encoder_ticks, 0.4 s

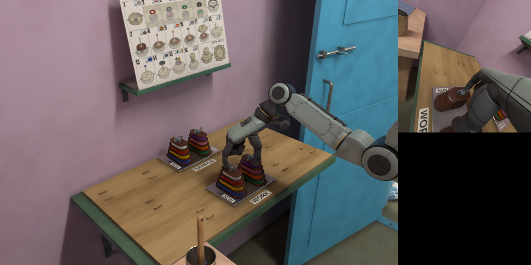R joints -20 15 97 26 -85 -43, 553 284 123, 0 0 -100, 39 92 0, 51, tips 20 9 149, 21 105 150, 8 53 89, -13 49 79. Torso joints 778. Base. Camera -329 842 777, 81 -37 -46, -43 -90 -2
1819,2219,3153,2346,1076,1561,51,20,9,149,21,105,150,8,53,89,-13,49,79,778,0,0,2048

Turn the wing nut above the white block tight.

1855,2181,3205,2359,1051,1538,51,19,9,149,18,104,150,8,53,89,-13,49,79,778,0,0,2048
